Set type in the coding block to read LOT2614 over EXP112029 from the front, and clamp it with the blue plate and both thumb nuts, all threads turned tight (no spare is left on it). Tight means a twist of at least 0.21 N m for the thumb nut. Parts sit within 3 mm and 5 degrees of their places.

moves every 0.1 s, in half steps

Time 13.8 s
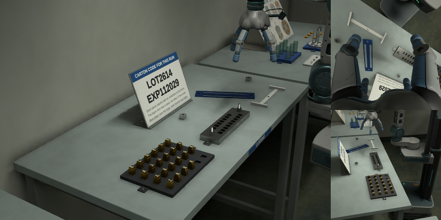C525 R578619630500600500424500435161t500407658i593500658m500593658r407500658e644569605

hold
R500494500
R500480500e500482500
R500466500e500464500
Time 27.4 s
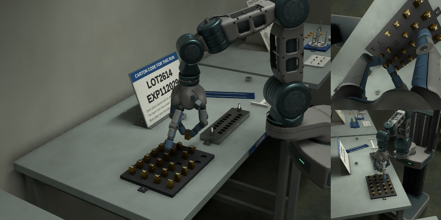C525 R515650541498600503417497555009t500486656i607500651m500514657r393500651e584561549

R557500591508500502500t500525483i493500504r507500504
R557500591508500502500i493500504r507500504
R558500589509500500500
R558500589507500499500
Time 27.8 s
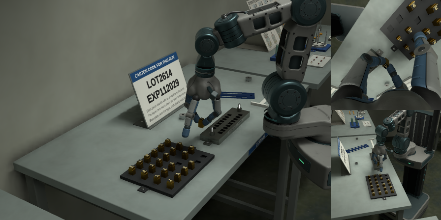C525 R527650560496600508417492555009t500486656i600500655m500514657r401500655e598562554

R558500589506500501500
R558500591508500502500
R557500591508500502500
R558500589509500500500
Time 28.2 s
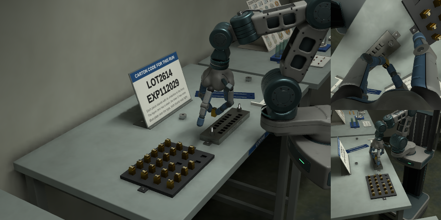C525 R539650579494599512417488554009t500486656i598500656m500514657r402500656e611566557

R555500588507500499500e536518491
R545502571506502501500e508510453
R535502555506502501500e482502428
R531502545e469496433
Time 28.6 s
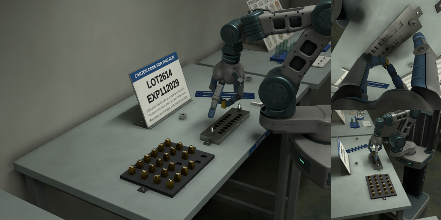C525 R549651595493598516417485554009t500486656i598500656m500514657r402500656e614569549

R528506543504500500500e460492446
R523522538504500500500e443482454
R519538529e436476468
R512538517e448480488
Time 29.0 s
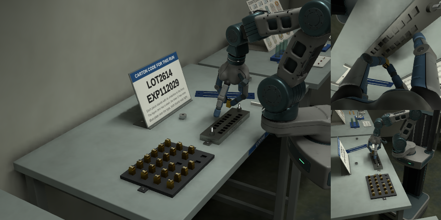C525 R554655602493598518417484553009t500486656i598500656m500514657r402500656e603565540

R504530509e470486498
R501518503e484492501
Re496496500
R500500500t500525484i499500500m500459466
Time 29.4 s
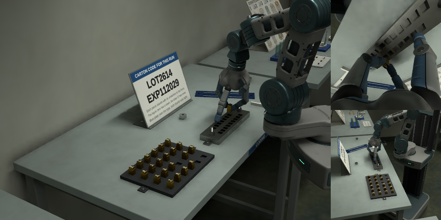C525 R555660604493598519417484553009t500486656i598500656m500514657r402500656e598563540

hold
hold
hold
hold
R499508497502500501500
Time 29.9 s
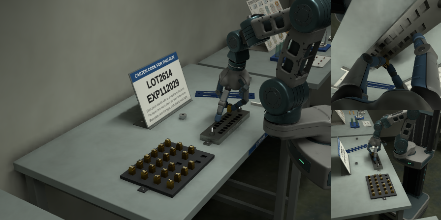C525 R555660604493598519417484553009t500486656i597500656m500514657r402500656e598563540

R498514495504500502500e492494494
R498510495
hold
R500504500
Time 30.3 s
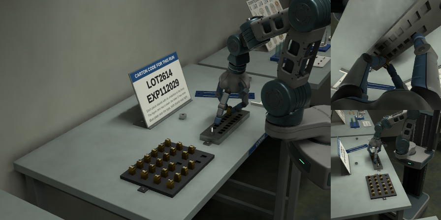C525 R555662603492598520417483553009t500486656i597500656m500514657r402500656e597563539

R502508501
R502506496
R500502496e494496495
R500500496
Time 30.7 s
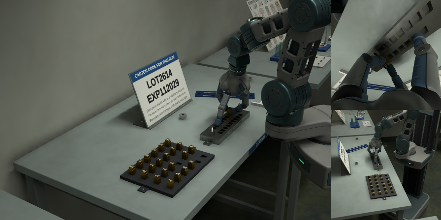C525 R555663602492598520417483553009t500486656i597500656m500514657r402500656e596562539

R500500496496498498500
R502502501487498498500
R500504504479500496500
R501508507478500496500e463494544
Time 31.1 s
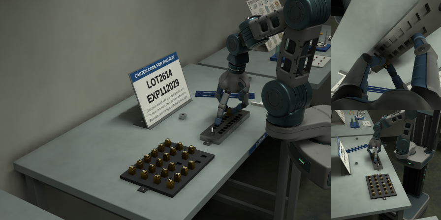C525 R555663603493599513417487554009t500486656i597500656m500514657r402500656e594562542

R498510508480500495500
R500506504487500498500
hold
hold
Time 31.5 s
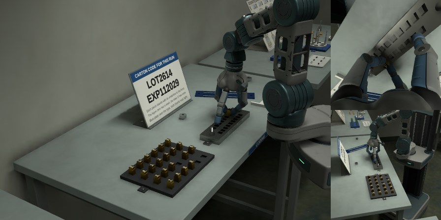C525 R555664604495600503416494555009t500486656i597500656m500514657r402500656e589561548

Rt500524484m500459465
R500500500t500519489m500467476
R500502500t500507497m500488494
Rt500499500m500501500
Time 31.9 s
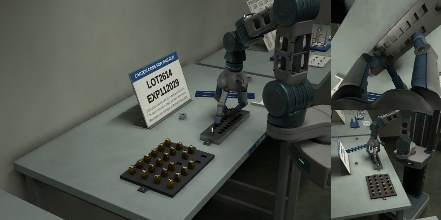C525 R555664604495600504416494555010t500486656i597500656m500514657r402500656e589561548

R500502500t500497500m500503500
Rt500497499m500503499
R500492500
R500478500
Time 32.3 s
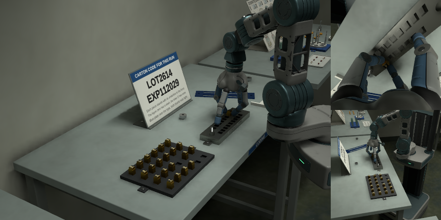C525 R555664603495600503416494555017t500483656i597500656m500518657r402500656e589561548

R496458496i502500499m500501500r498500499
R489444486t500499501i513500493m500502501r487500492
R469454460499500497500t500498502i515500491r482500489
R447476436i515500491r480500487
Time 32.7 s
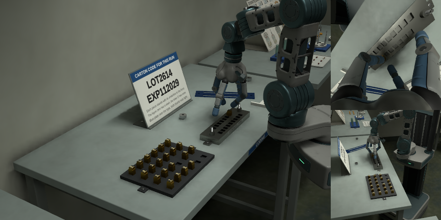C525 R552655600496600504416494555019t500481657i606500651m500519657r392500651e592561543

R433492420i514500490r486500490
R432498417498500499500t500499500i511500492r491500492
R432500417i509500493r495500495
R431500419i506500495r496500497
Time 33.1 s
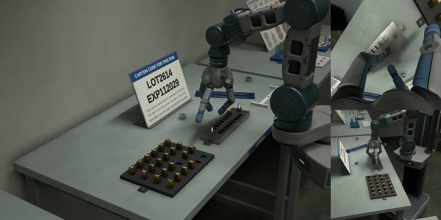C525 R538653582497600503417496555021t500480657i620500642m500520657r378500640e593561540

R432500417497500501500
R432500417496500500500
R432500417i501500499
R432500417498498499500
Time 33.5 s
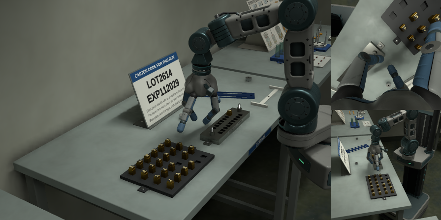C525 R523653565498600502417498555021t500480657i623500639m500520657r376500638e587562540

R432500417
R431500419498500499500
R433500420
R433502420497500501500
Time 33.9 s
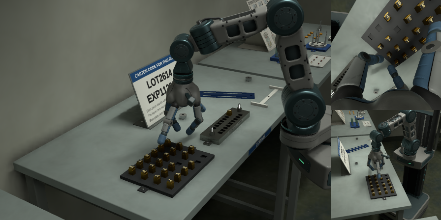C525 R509653547500600502417499555022t500480657i624500638m500520657r376500638e577564537

R435510423
R442524433497500501500
R461544456
R483558480
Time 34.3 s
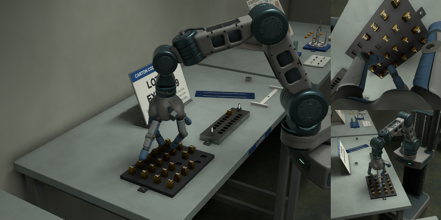C525 R497658533500600501417500555022t500480657i624500638m500520657r376500638e565569534

R496550496
R499532502
R501514503
hold
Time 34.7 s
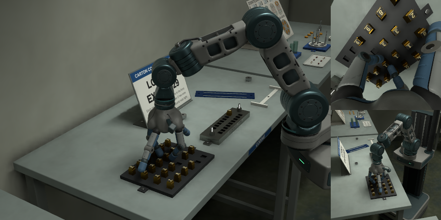C525 R497666532500600500417500555022t500480657i624500638m500520657r376500638e563571534

hold
hold
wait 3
R499502502t500505500m500495500
hold
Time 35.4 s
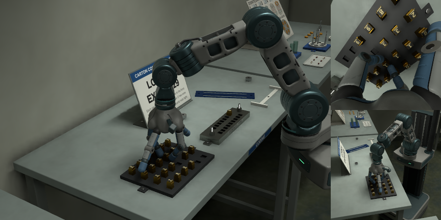C525 R497666533500600500417500555018t500482657i624500638m500518658r376500638e563571534

R499502502t500505500m500495500
Rt500505500m500495500
R500500500t500506497i499500501m500491495
R500496500t500516490i495500504m500475484r503500503
R500484500t500525482i493500506m500462470r507500506
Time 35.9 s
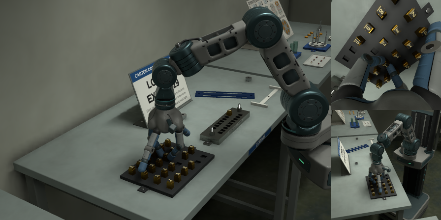C525 R497666533500600500417500555011t500485657i623500639m500515657r376500638e563571534

R500470500t500527481m500460467r507500506
R502450501i493500505m500460467r507500506
R505436507i493500505r507500505
R526440533503500499500i493500505r507500505
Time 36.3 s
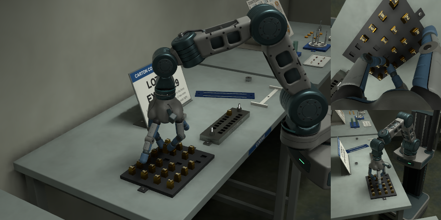C525 R497657533499600500417499555009t500486656i614500646m500514657r384500645e566569534

R548458560504500500500i493500505r507500505
R566478578506500501500i493500505r507500505
R573492583508500502500i493500504r507500505e565480503
R574500586508500502500i493500504r505500503
